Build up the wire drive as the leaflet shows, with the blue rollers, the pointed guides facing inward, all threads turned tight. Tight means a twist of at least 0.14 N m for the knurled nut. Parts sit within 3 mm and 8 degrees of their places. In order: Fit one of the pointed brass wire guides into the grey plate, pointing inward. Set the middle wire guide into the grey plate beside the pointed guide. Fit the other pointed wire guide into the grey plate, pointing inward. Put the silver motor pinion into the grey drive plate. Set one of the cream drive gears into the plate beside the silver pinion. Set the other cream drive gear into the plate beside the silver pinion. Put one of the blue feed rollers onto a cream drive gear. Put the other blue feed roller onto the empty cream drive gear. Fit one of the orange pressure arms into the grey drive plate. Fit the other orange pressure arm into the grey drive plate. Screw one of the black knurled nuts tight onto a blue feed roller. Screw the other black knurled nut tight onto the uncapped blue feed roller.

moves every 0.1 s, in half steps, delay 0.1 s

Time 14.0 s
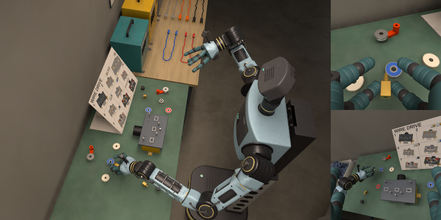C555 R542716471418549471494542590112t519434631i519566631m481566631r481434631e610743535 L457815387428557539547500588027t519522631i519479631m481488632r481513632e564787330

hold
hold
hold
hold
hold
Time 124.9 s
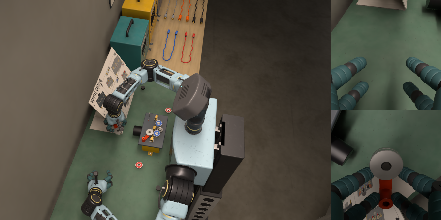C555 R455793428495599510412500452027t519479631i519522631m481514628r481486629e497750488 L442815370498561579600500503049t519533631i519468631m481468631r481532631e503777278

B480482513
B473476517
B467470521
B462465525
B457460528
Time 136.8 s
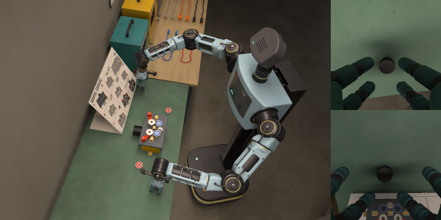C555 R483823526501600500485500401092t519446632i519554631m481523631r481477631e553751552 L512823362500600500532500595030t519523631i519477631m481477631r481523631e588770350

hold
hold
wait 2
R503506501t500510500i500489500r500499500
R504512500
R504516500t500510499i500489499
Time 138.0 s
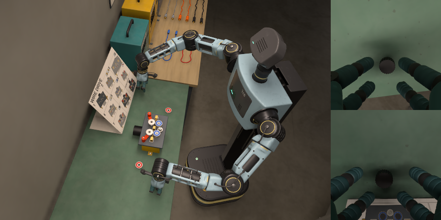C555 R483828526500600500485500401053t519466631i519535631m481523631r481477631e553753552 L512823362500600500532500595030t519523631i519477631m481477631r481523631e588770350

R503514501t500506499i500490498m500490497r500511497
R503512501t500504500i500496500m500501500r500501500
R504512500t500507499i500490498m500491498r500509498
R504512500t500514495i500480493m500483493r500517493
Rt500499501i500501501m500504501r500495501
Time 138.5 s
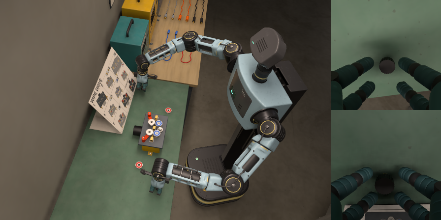C555 R483831526500600500485500401029t519478631i519523630m481519630r481481630e553754551 L512824362500600500532500595030t519523631i519477631m481477631r481523631e588770350

hold
R502500499t500492503r500487504
Ri500505501
hold
hold
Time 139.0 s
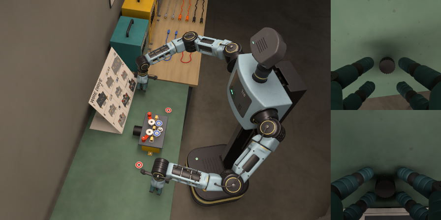C555 R484832526500600500485500401030t519477631i519523631m481522631r481478631e553754551 L512824362500600500532500595030t519523631i519477631m481477631r481523631e588770350

Rt500517499i500490500m500490500r500510500
Rt500518497i500487497m500487497r500514497
Rt500518497i500487497m500486497r500514497
Rt500510497i500487496m500486496r500514495
Ri500488497m500488496r500512496
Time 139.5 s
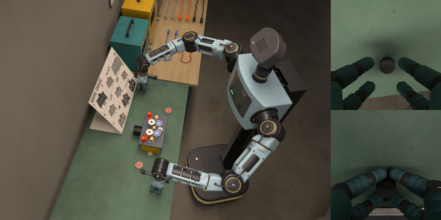C555 R483832526500600500485500401000t519495629i519511629m481510629r481490629e553754551 L512824362500600500532500595030t519523631i519477631m481477631r481523631e588770350

Ri500490497m500488495r500511496
Rm500487495r500510496
Rm500491497r500507497
Rm500493497
Rr500507497
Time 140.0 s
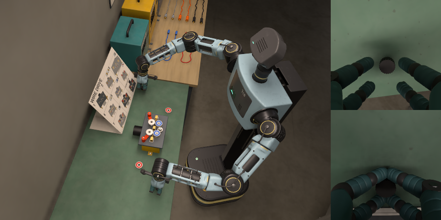C555 R483832526500600500485500401000t519495629i519508629m481506629r481494629e553754551 L512824362500600500532500595030t519523631i519477631m481477631r481523631e588770350

Rm500494497
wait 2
R508482488500494500500
R513464474500488500500
R520450451501476502500
R527448435500464500500e495480502
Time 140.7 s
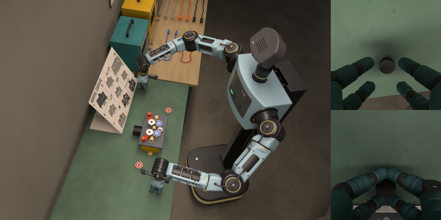C555 R484829524500600500489500401000t519495629i519507629m481506629r481494629e553754552 L512824362500600500532500595030t519523631i519477631m481477631r481523631e588770350

R531448420500456500500
R533450414500454500500
R534452412500454500500
R534456410499452498500
R533456408499452498500
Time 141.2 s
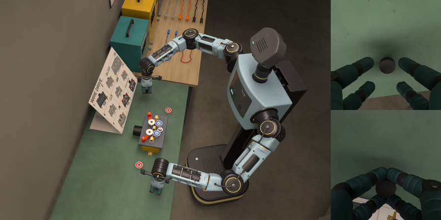C555 R490819508499600500519500402000t519495629i519507629m481506629r481494629e553750552 L512824362500600500532500595030t519523631i519477631m481477631r481523631e588770350

R533458408499452498500
R533458408500452500500
R533458408500452500500
R533460408500452500500e470490459
R533460408499454498500e468486455
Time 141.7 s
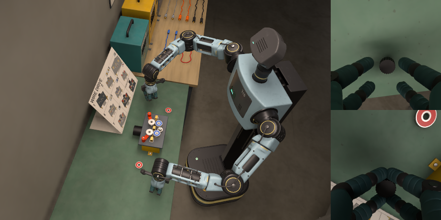C555 R497811489499600500551500414000t519495629i519507629m481506629r481494629e549749547 L512824362500600500532500595030t519523631i519477631m481477631r481523631e588770350

R532462406499454498500
R532462406500452500500
R532464406500452500500 L503498501
R531466404500452500500
R531470404500452500500
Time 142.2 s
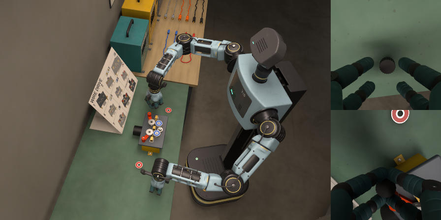C555 R503803470500600500576500436000t519495629i519507629m481506629r481494629e542747537 L512824362500600500532500595030t519523631i519477631m481477631r481523631e588770350

R530474403498454501500
R529482405498454501500
R527490411497458499500
R523506430500470500500
R517518450500482500500
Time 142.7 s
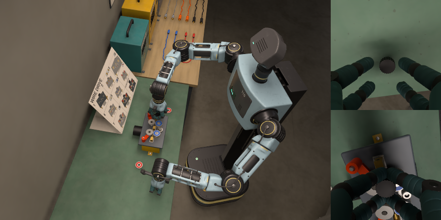C555 R509799449500600500594500465000t519495629i519507629m481506629r481494629e537747520 L512824362500600500532500595030t519523631i519477631m481477631r481523631e588770350

R510518473
R506510489498496501500
hold
hold
hold
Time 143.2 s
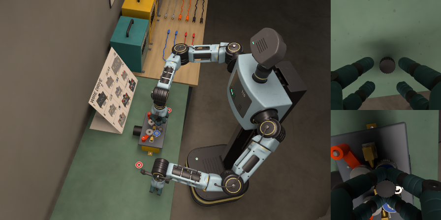C555 R510802445500600500595500469000t519495629i519507629m481506629r481494629e537748517 L512824362500600500532500595030t519523631i519477631m481477631r481523631e588770350

hold
hold
R502500504
R502500505
hold
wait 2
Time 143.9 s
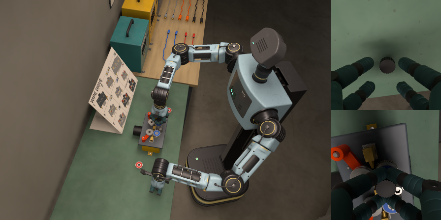C555 R510802446500600500595500468000t519495629i519507629m481506629r481494629e537748518 L512824362500600500532500595030t519523631i519477631m481477631r481523631e588770350

hold
R503504501
R505508502499502498500
R505512502
R505512502
R503508501
R503504501 L503498501
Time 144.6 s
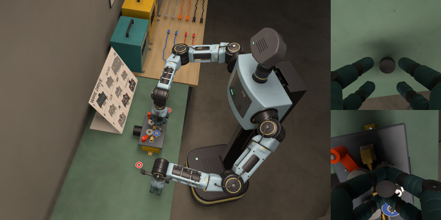C555 R510804446501600499595499468000t519495629i519507629m481506629r481494629e537749518 L512824362500600500532500595030t519523631i519477631m481477631r481523631e588770350

Rr500507497
hold
hold
R503500501500524500500
R503500501500552500500e498496496
R503500501500586500500
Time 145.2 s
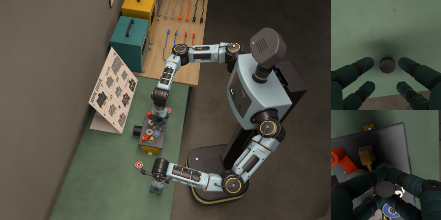C555 R510804446501600499592499462000t519495629i519507629m481506629r481494629e537749518 L512824362500600500532500595030t519523631i519477631m481477631r481523631e588770350

R503500501500610500500
R502500504500626500500
R502500504502632499500
R503498503502634499500
R503500501500634500500
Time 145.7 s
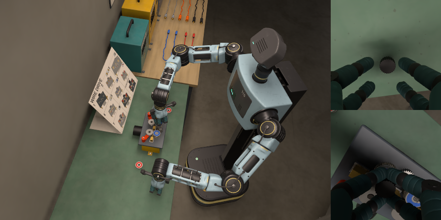C555 R510804446500600499537499407000t519495629i519507629m481506629r481494628e537750518 L512824362500600500532500595030t519523631i519477631m481477631r481523631e588770350

R503498503500634500500e502512495
R503500503500634500500
R503498503500634500500
R503498503500634500500
R503498503500634500500e503510497
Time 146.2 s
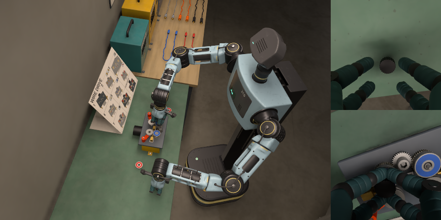C555 R510804446500600500438500421000t519495629i519507629m481507629r481495628e538754517 L512824362500600500532500595030t519523631i519477631m481477631r481523631e588770350

R503498501500634500500
R503500501500634500500
R503500501500634500500
R503500501500634500500
R503498501501634502500e504514494
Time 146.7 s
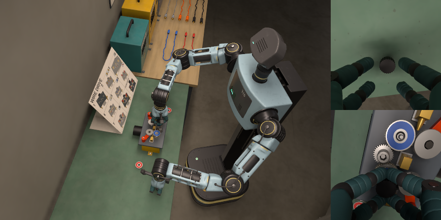C555 R510805446500600500400500495000t519495629i519507629m481507629r481495628e539756517 L512824362500600500532500595030t519523631i519477631m481477631r481523631e588770350

R503498501501634502500
R503498501501634502500
R503498501500634500500
R503500501500636500500
R503500501500634500500e505514491
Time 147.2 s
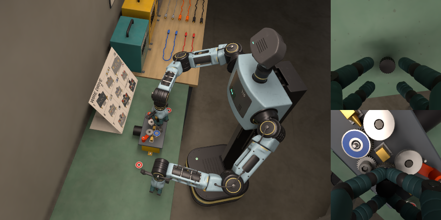C555 R510804446500600500445500584000t519495629i519507629m481507629r481495628e540761515 L512823362500600500532500595030t519523631i519477631m481477631r481523631e588770350

R503500501500632500500
R503498503500618500500
R503498501500596500500e517540479
R503500501500562500500e520544476
hold
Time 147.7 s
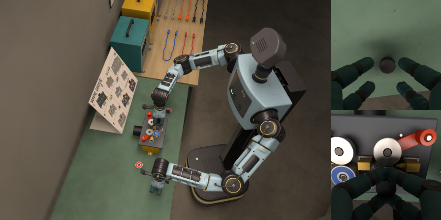C555 R510804446501600500515500599000t519495629i519507629m481507629r481495628e542764514 L512824362500600500532500595030t519523631i519477631m481477631r481523631e588770350

R503500503503512501500
R503500503503504501500
hold
hold
hold
R503498501498484501500t499490501i500508502m500508502r500490502
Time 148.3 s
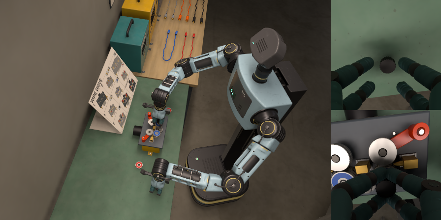C555 R510805446500600501525499597000t519495629i519507629m481507629r481495628e544768512 L512824362500600500532500595030t519523631i519477631m481477631r481523631e588770350

R503498501498466501500
R503498501500440500500m500508502
R503498501500416500500t500496501i500505501r500496501
R503500501500394500500t500499501i500502501
R501500502500376500500
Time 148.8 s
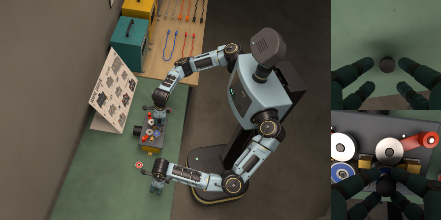C555 R510804445500600501497499600013t518485631i519514631m481514631r481486630e543767512 L512823362500600500532500595030t519523631i519477631m481477631r481523631e588770350

R502498504500366500500
R502498504499362498500e488472512
R501498502497362499500
R501498502499362498500
R501498502498360501500
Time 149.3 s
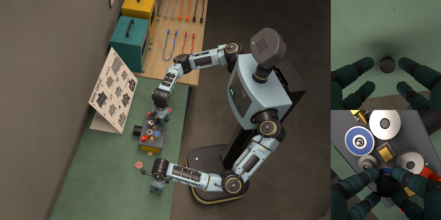C555 R510805446500600501418499558014t518485631i519515631m481515631r481485631e541762515 L512824362500600500532500595030t519523631i519477631m481477631r481523631e588770350

R503498503500360500500
R503498501498360501500
R503500503500360500500e494480505
R501498502500360500500
R501500502500360500500
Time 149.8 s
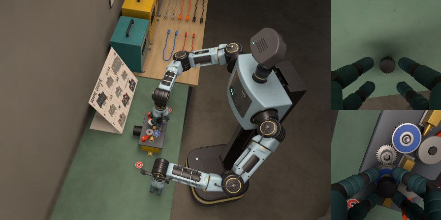C555 R510804446499600500407499464014t518485631i519515631m481515631r481485631e540759516 L512823362500600500532500595030t519523631i519477631m481477631r481523631e588770350

R501498502500360500500
R503498501500360500500
R503498501500360500500e494480501
R503498501500360500500
R501498502500362500500
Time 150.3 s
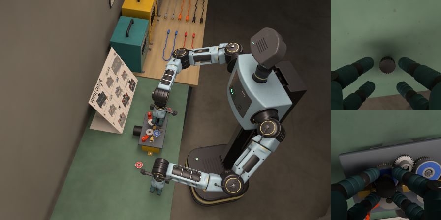C555 R510804446499600500480499402014t518485631i519515631m481515631r481485631e539755517 L512824362500600500532500595030t519523631i519477631m481477631r481523631e588770350

R502500504500362500500
R501500502500360500500
R503500501500360500500
R503498501500360500500e496480500
R503498501500360500500
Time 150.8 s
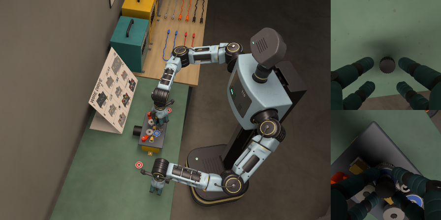C555 R510805446500600499571499429014t518485631i519515631m481515631r481485631e538752518 L512823362500600500532500595030t519523631i519477631m481477631r481523631e588770350

R503498503500360500500
R501498502500360500500
R503498501500360500500
R501498502498364501500
R503498501498380501500
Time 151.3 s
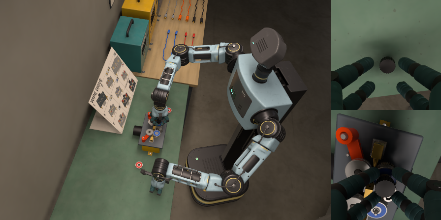C555 R510805446501600500598499520014t518485631i519515631m481515631r481485631e537749517 L512823362500600500532500595030t519523631i519477631m481477631r481523631e588770350

R501500502498402501500
R503500501500436500500
hold
hold
hold
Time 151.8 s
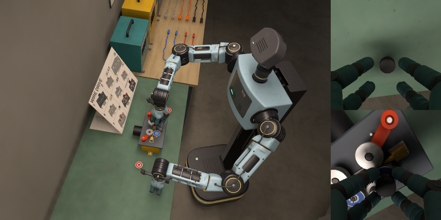C555 R510805445501600500567499574014t518485631i519515631m481515631r481485631e537748517 L512823362500600500532500595030t519523631i519477631m481477631r481523631e588770350

hold
hold
Rt500506500i500494500m500495500r500504501
R502498504
Rt500506500i500494500m500495500r500504500
Rt500501500i500494500m500495500r500506500
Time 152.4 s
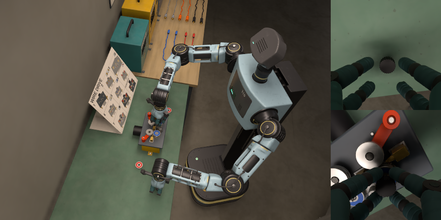C555 R510805446501600500566499575005t518489632i519511631m481511631r481488631e537748517 L512824362500600500532500595030t519523631i519477631m481477631r481523631e588770350

Ri500494500m500495500r500506500
Rm500495500r500505500
Rt500506498i500493497m500494498r500506497
Rt500515494i500481490m500483491r500518490
Rt500521489i500472481m500474482r500528482
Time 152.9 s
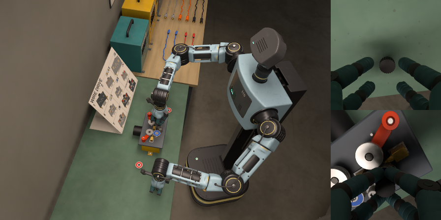C555 R510804446501600500566499575000t518492631i519506631m481506631r481493631e537748518 L512823362500600500532500595030t519523631i519477631m481477631r481523631e588770350

Rt500521488i500470479m500472480r500529480
R503498501500508500500t500519489i500471480m500473482r500528481
R503498501500522500500
R503498501501546502500e499496498
R503498501501570502500
R503498501500596500500
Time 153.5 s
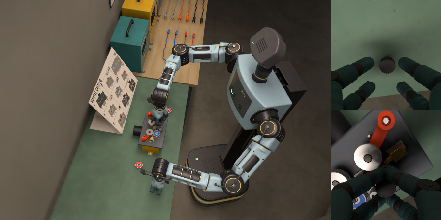C555 R510805446501600500574499568000t519494630i519504631m481505630r481495630e537748517 L512823362500600500532500595030t519523631i519477631m481477631r481523631e588770350

R503498501500616500500t500520489i500470479m500472481r500529480
R503498501500630500500t500522486i500467475m500469477r500532476
R503498501500636500500t500525484i500464471m500466473r500535472
R503498501500638500500t500526483i500463469m500465471r500536470e502508499
R503498501500640500500t500525483
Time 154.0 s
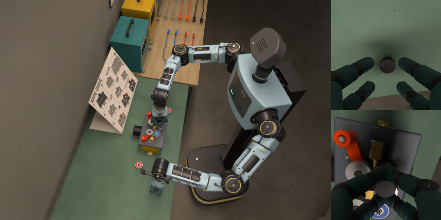C555 R510805446501600500599499485000t519495630i519504631m481504630r481495630e537751518 L512824362500600500532500595030t519523631i519477631m481477631r481523631e588770350

R503498501500640500500
R503498501500640500500
R503498503500640500500
R503498503500640500500
R503498503500640500500e503510497
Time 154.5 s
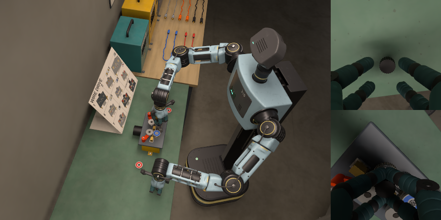C555 R510805446500600499551499414000t519495630i519504631m481504630r481495630e538753518 L512823362500600500532500595030t519523631i519477631m481477631r481523631e588770350

R503498503500640500500
R503498503500640500500
R503498503500640500500
R503498503500640500500
R503498503500640500500
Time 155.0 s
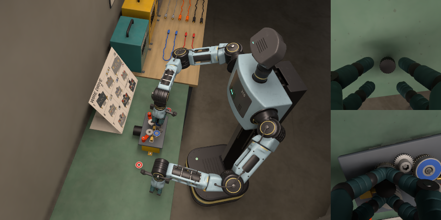C555 R510805446500600500456500410000t519495630i519504631m481505630r481495630e539755517 L512824362500600500532500595030t519523631i519477631m481477631r481523631e588770350

R505498502500640500500e503514492
R503498501500640500500
R503498503500640500500
R503498503500640500500
R505498502500640500500
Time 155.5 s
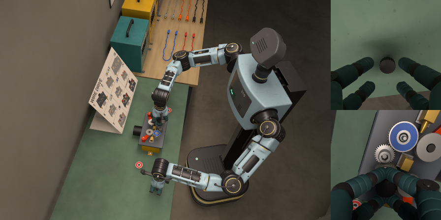C555 R510805446500600500400500498000t519495630i519504631m481505630r481495630e540760516 L512824362500600500532500595030t519523631i519477631m481477631r481523631e588770350

R505498502500640500500e507518490
R503498501500640500500
R503498501500640500500
R503498501501640502500
R505498502501640502500
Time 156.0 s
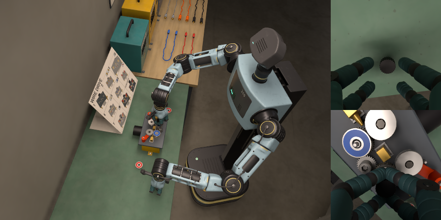C555 R510805446500600500435500576000t519495630i519504631m481504630r481495630e541763514 L512824362500600500532500595030t519523631i519477631m481477631r481523631e588770350

R504498500502630499500e508518488
R503498501500612500500
R503498501500582500500
R503498503500548500500
hold
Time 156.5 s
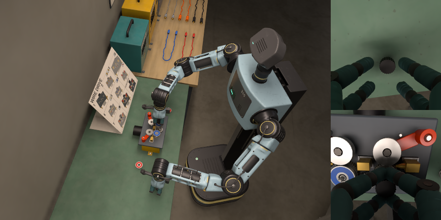C555 R510805446500600500519500598000t519495630i519504631m481504630r481495630e543768512 L512824362500600500532500595030t519523631i519477631m481477631r481523631e588770350

Rt500520487i500468476m500470478r500531478
Rt500520488i500469477m500470479
Rt500518490i500472480m500474482r500527482
R503498501500496500500i500472481m500474483
R503498501500484500500t500512493i500480487m500481488r500519488
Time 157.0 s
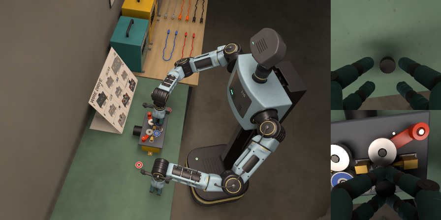C555 R510805446501600500524500597000t519495630i519504631m481505630r481495630e544768512 L512824362500600500532500595030t519523631i519477631m481477631r481523631e588770350

R503498501500466500500t500500499i500497496m500497497r500503497
R503498501500440500500t500491501i500509500m500509501r500492501
R503498501500418500500t499491501i500510500m500510501r500491501
R503498501498394501500i500509501
R503498501498378501500
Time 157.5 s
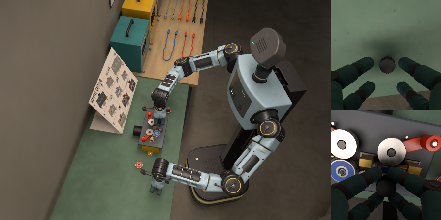C555 R510805445500600501481499598011t518486631i519513630m481513631r481487631e543766513 L512824362500600500532500595030t519523631i519477631m481477631r481523631e588770350

R503498503498368501500e488472512
R502498504500364500500
R501498502500362500500
R501498502500362500500
R501498502498362501500
